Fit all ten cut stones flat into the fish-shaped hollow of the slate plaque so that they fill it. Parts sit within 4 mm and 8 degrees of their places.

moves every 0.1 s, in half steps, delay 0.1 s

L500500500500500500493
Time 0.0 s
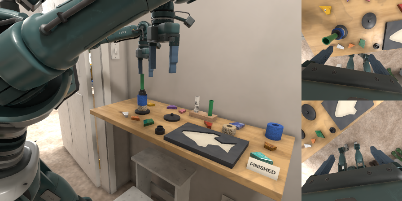C516 R507520389500600500546500411110e512476315 L493535473501600500546500411110e421492492

L506494502500496500500
L514484508500490500489
L528478513500478500500
L541480521500466500493
L553484533500458500500
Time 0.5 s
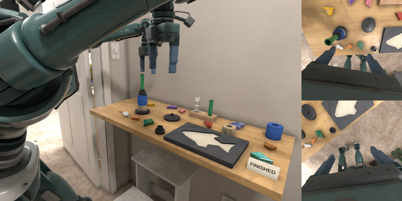C516 R506520389500600500546500411110e512476315 L498531476500600500560500420089e425491490

L561488542500452500493
L559496548501448498500
L551506549501448498493
L541518549500448500500
L534532551502446501493
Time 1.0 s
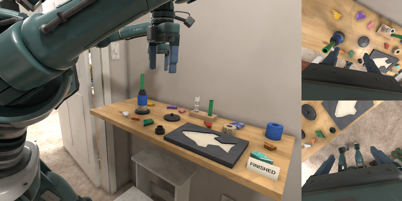C516 R506520389500600500546500411110e512476315 L512531489500600500590500456075e438491481

L523544553503448500500
L513552552501448498493
L502560554501448498500
L495566556501448498493
L484570558500448500500
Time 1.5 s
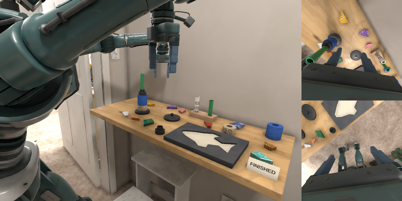C516 R507520389500600500546500411110e512476315 L514546503500600501600500503053e443499479

L474572558500448500500
L465574559501448498500
L457574560501448498500
L453570555500452500500
L455568546500454500500
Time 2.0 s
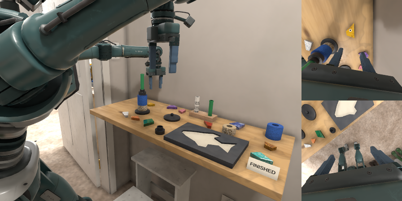C516 R507520389500600500546500411110e512476315 L504565519500600501587499549053e436508487

L463562535500464500500
L473554522500476500500
L486542512500488500500
L495532504
L499522502
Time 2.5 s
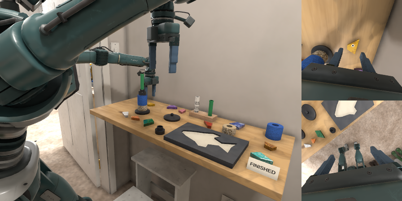C516 R507520389500600500546500411110e512476315 L498579524500600501575499566053e431514490

L500516500500500500500
hold
L501502498
hold
L500500500
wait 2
L500502500
L500516500
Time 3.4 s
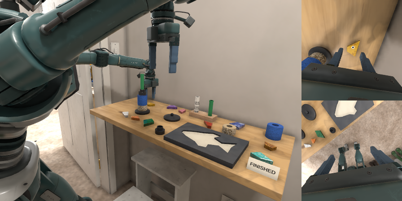C516 R507520389500600500546500411110e512476315 L498581524500600501575499566053e432515489

L502532501
L502538501
L503534500500500497500
L500522500
L499512502500500500476
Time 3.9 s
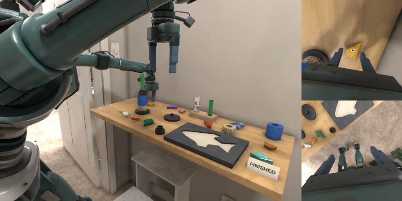C516 R507520389500600500546500411110e512476315 L498589524501600501575499566053e433520488

hold
hold
hold
hold
L500482500
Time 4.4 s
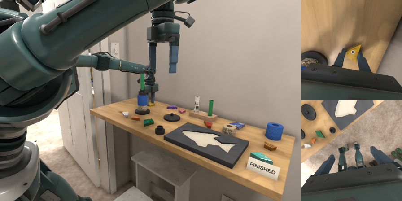C516 R507520389500600500546500411110e512476315 L498590525501600501575499566037e433520488

L501462498
L506446492500504500500
L513440482500510500500
L527436468500518500500
Re500500500 L538438453500526500500e520462487
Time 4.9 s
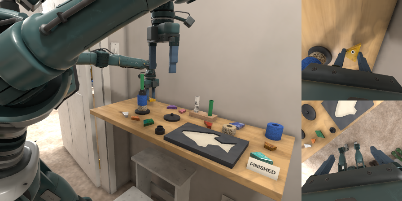C516 R507520389500600500546500411110e512476315 L500578522501600501579499562037e433513489

L547446438500532500500
L553454427500536500500
L554464418500538500500
L553470417500538500500
L550478417500538500500
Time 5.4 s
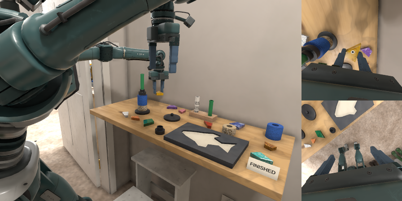C516 R507520389500600500546500411110e512476315 L514565504501600501594499534037e442507481

L546484417500538500500
L544490415500536500500
L541492413500536500500
L537496412500538500500
L534502413500538500500
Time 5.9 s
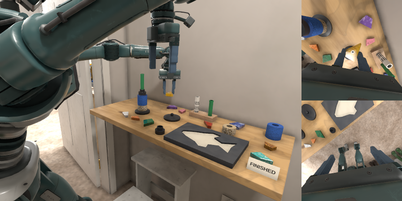C516 R507520389500600500546500411110e512476315 L526562481501600501600499500037e452506471

L532506409498538499500
L529508409500536500500
L526512409500536500500
L524516405500538500500
L520520405500538500500
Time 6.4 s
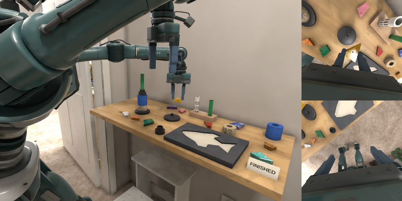C516 R507520389500600500546500411110e512476315 L535564456501600501594499465037e460507458

L517522405500538500500
L513526404500538500500
L511532406500536500500
L507536418500532500500
L504538432498530499500
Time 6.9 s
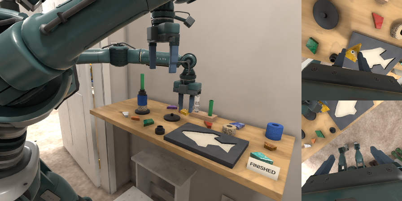C516 R507520389500600500546500411110e512476315 L539572429501600501574500433037e466512444

L502540454498522499500
L502536471500514500500
L501530486
L501524496500502500500
L500518500
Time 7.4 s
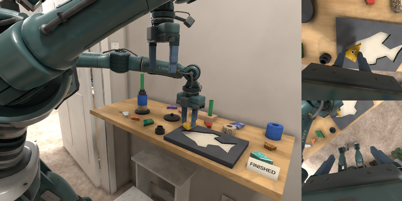C516 R507520389500600500546500411110e512476315 L540581421501600501566500424037e467517438

L500510500
hold
hold
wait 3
L500502500
L499504502
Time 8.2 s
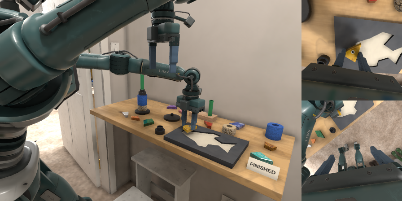C516 R507520389500600500546500411110e512476315 L540583421501600500565500424037e467518438

L497508500500502500500
L498508499
L500510500
L500510500
L500510500
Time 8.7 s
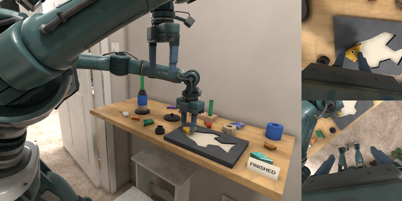C516 R507520389500600500546500411110e512476315 L540585422501600500565500424037e467519438

L500508500
L499506502
L495504504
L494502505
hold
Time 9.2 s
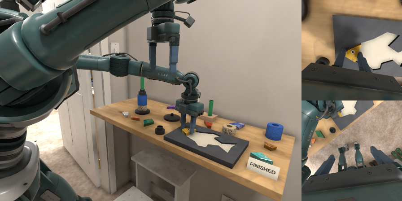C516 R507520389500600500546500411110e512476315 L539587422501600500565500424037e466520439

hold
hold
L500502503500500500510
L500502503500500500507
hold
hold
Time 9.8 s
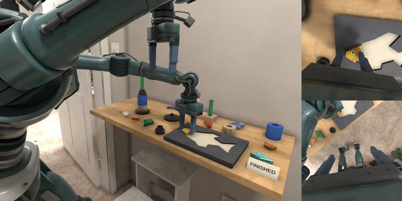C516 R507520389500600500546500411110e512476315 L539587422501600500565500424044e466520440

hold
hold
L500484500
L499468502
L491460506
L477462507502502501509
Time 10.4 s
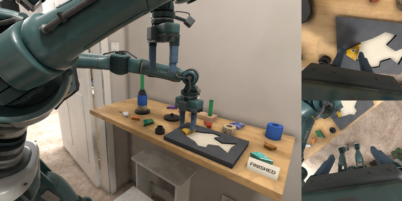C516 R507520389500600500546500411110e512476315 L538582423501600500565500424044e466517443

L462462517500504500500
L443464525500506500517
L422464534500506500500e458460599
L408464538500506500510e443456602
L401464541499506502500
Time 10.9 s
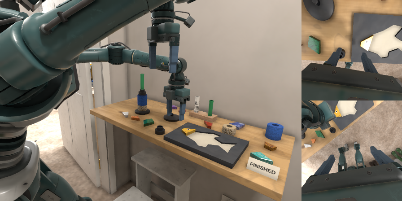C516 R507520389500600500546500411110e512476315 L521572429502600501561500421070e455507466

L400466542500506503511
L402466543500508503500
L403468542499508502511
L401468541499506502500
L401470541500506503511
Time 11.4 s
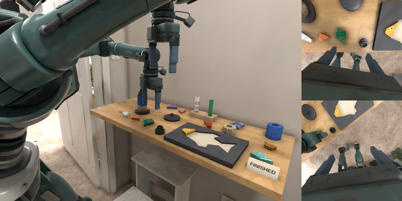C516 R507520389500600500546500411110e512476315 L495563440502600500556499417091e435500486

L403472542500508503500
L402472543500508500511
L403474542500506500500
L404476540500506503500e402494533
L418480536e412494523
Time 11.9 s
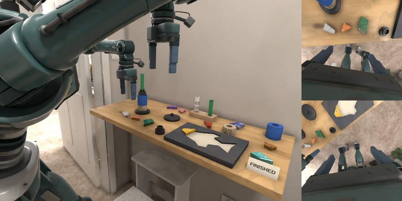C516 R506520389500600500546500411110e512476315 L468555450502600500550500414110e410498498

L433482529500502503500
L451486521
L470490513
hold
L498498503
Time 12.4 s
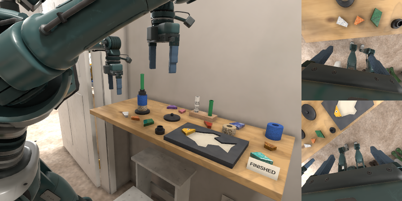C516 R506520389500600500546500411110e512476315 L457552455501600500550500413110e396499500

hold
L500500500
hold
B500500505
B501499513
B502498524
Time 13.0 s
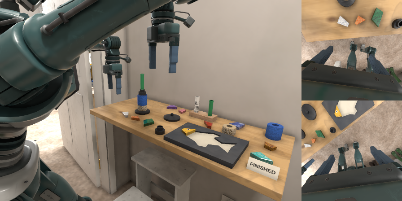C516 R506520391500600500547500412110e513476316 L455552455500600501551500414110e394499500

B503497533
B503497542
B504496550
B504496558
B505495564
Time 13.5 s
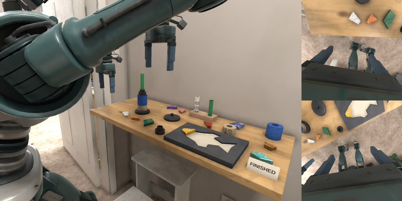C516 R504520406500600500561500421110e522476334 L443552462500600501565500424110e375499495

B505495570
B505494574
B506494578
B506494580
B507494582
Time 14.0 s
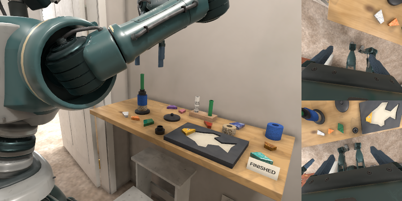C516 R493520431500600500581500441110e531476367 L419552467500600501583500445110e345499481

B506494582
B506494580
B506495577
B506495575
B505495569
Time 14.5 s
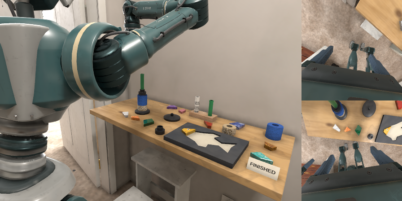C516 R474520453500600500595500467110e529476403 L393552466500600501596500472110e318499457

B505495564
B504496557
B504496549
B503497541
B502497533
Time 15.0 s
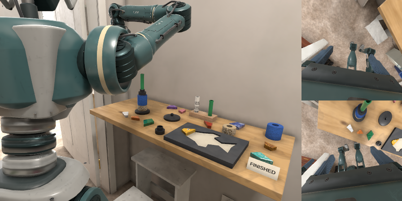C516 R459520464500600500599500487110e523476426 L376552461500600501600500492110e305499437

B502498523
B501499513
hold
hold
hold
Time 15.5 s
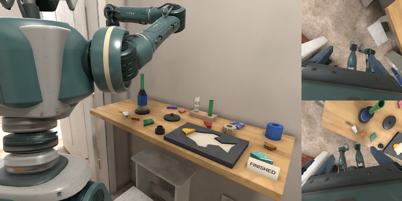C516 R455520466500600500600500492110e521476431 L373552459500600501600500496110e303499432

hold
hold
R502514501500498500486
R503530502500496500473
R506546505500492500500
R508554509500490500468
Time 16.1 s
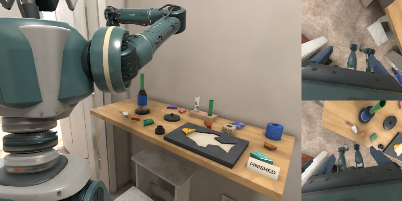C516 R455524466500600500600500494097e522479432 L373552459500600501600500496110e303499432

R511564508500488500500
R513570510500486500473
R514578511500484500500e515532504
R514580511500486500477
R514582511500486500500
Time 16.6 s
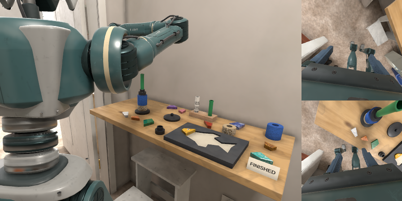C516 R458542469500600500600500506052e525488434 L373552459500600501600500496110e303499432

R514584511500486500500
R514586511502486501500
R514582511502486501500
R514578511500486500500
R513572512500488500500e501528506
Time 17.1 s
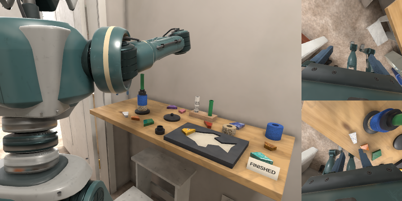C516 R462565472499600500598501520042e527500435 L373552459500600501600500496110e303499432

R513564510501492498500
R510554507501494498500
R506542505
R503532502
R502520501
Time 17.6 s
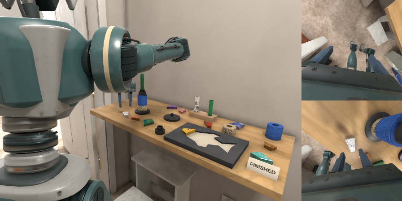C516 R465580474500600500597500526042e527505437 L373552459500600501600500496110e303499432

R502512501
hold
hold
R500500500
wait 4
R499514502
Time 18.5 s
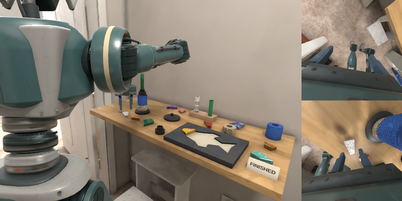C516 R465582474500600500597500526042e527506437 L373552459500600501600500496110e303499432

R499530502
R500536500
R500530500
R500520500
R500512500500498500477
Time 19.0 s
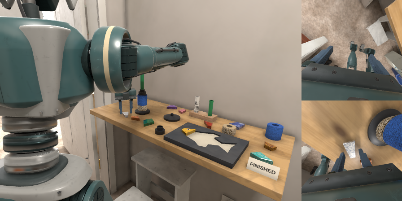C516 R465589475500600500597500526042e526510438 L373552459500600501600500496110e303499432

hold
hold
hold
hold
R500486500
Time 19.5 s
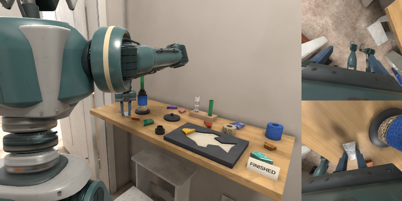C516 R465590475500600500596500526026e526510438 L373552459500600501600500496110e303499432

R501472498500500503493
R506462495502508501500
R512460487500518500500
R521458479500532500500
R535460471500546500500e535474464
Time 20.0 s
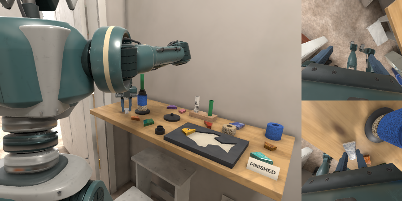C516 R466582473499600501598501517026e530506434 L373552459500600500600500496110e303499432

R546468459499556502500e545480451
R555474451499562502500e552484439
R558478446500566500500e551492433
R558482446498566499500
R557486448498564499500
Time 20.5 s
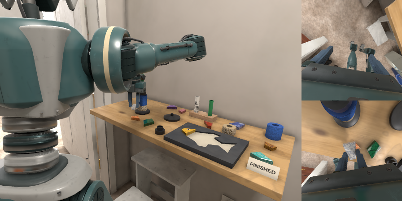C516 R480574461499600501593501463026e543503418 L373552459500600500600500496110e303499432

R560490448500564500500
R559494449500564500500
R557498448500564500500
R558500446500566500500
R560500445499566502500
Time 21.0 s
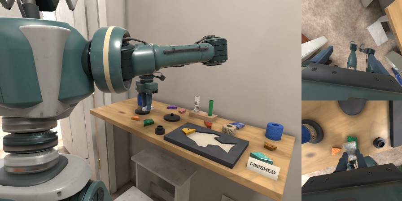C516 R496572448499600502556502417026e554507395 L373552459500600500600500496110e303499432

R557502448499564502500
R560504448498564499500
R557506448498564499500
R558508446498564499500
R558510446500564500500e485530404
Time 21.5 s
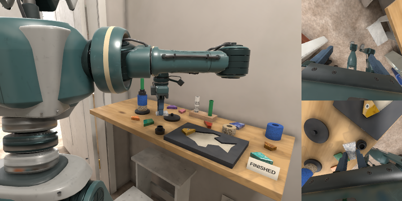C516 R512573434499600501498501400026e556513369 L373552459500600500600500496110e303499432

R558510446500564500500e479532409
R558512446500564500500e473530409
R560512445498564499500e469526419
R557514448498558499500e467524425
R554516448499550502500
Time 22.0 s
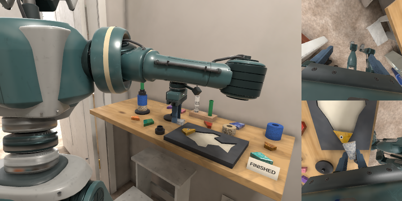C516 R528576420500600501442501418026e549521345 L373552459500600500600500496110e303499432

R547516455500538500500
R538516466498524499500
R525516477498512499500
R516512485
R510508490
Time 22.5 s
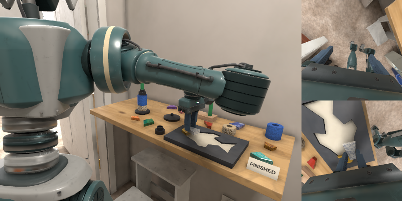C516 R539581411500600501423500436026e543523335 L373552459500600500600500496110e303499432

R505504496
R503502500
hold
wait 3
R499500502
R499502502
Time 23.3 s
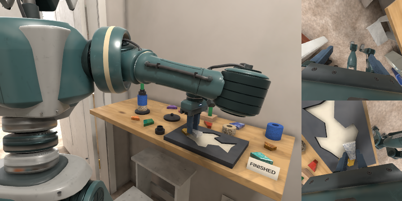C516 R540581410500600501423500436026e543523334 L373552459500600501600500496110e303499432

R498504503
R498504503
R498504503
R499508502
R502510501
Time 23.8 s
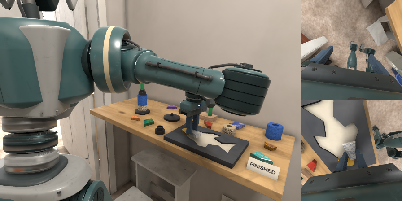C516 R539583411500600501423500436026e543522335 L373552459500600501600500496110e303499432

R502510501
R500510500e499508502
R500508500
R500508500
R500510500499498502500
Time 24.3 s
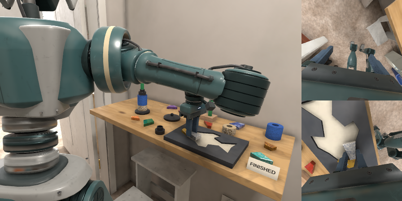C516 R540585411500600501423500436026e543523335 L373552459500600501600500496110e303499432

R497508500
R494506501500500500500
hold
R497500500
hold
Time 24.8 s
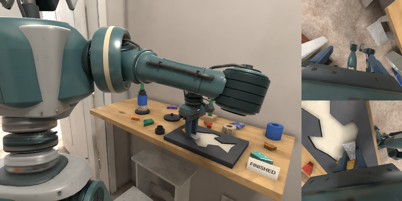C516 R539587411500600500424500435026e544523336 L373552459500600501600500496110e303499432

hold
R498500499500500500510
R498500499500500500506
hold
hold
hold
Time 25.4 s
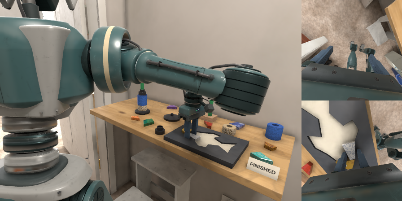C516 R539587411500600500424500435032e544523336 L373552459500600501600500496110e303499432

hold
R500486500
R502470501
R507468510
R515474519500498500522
R529482535502494501500
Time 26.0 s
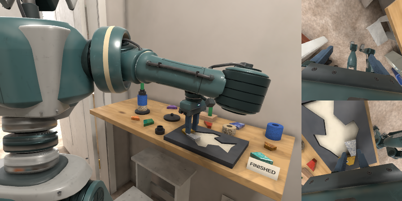C516 R540581413500600500424500435036e545522337 L373552459500600501600500496110e303499432

R541486549500492500500e527498548
R556492565500492500500
R569496578500492500500
R573500583500492500500
R571502582501492498500
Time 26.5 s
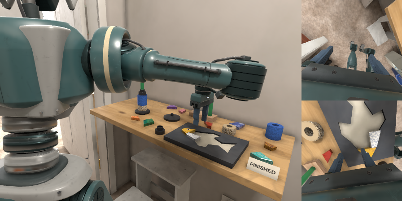C516 R555579431499600500429499430054e553518356 L373552459500600501600500496110e303499432

R559504568501494498500
R546506552501496498500
R531510536
R520512523
R512508514
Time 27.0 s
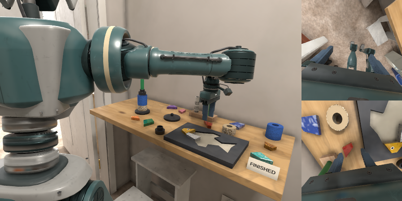C516 R566581444500600501431500427054e556513370 L373552459500600501600500496110e303499432

R507504508
hold
R502502501
hold
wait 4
R500516500
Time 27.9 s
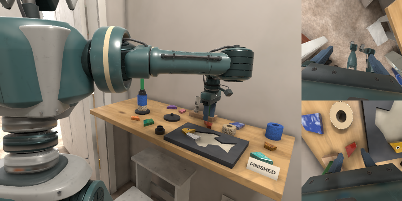C516 R567582445500600501431501427054e556513372 L373552459500600501600500496110e303499432

R501530498
R501534498
R500528500
R499520502
R500512500500500500476
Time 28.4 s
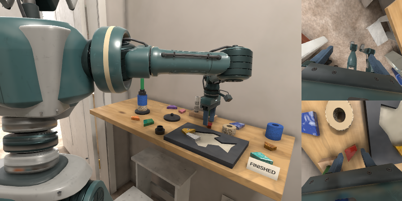C516 R567589445500600501431500427054e556513373 L373552459500600501600500496110e303499432

hold
R500502500
hold
hold
hold
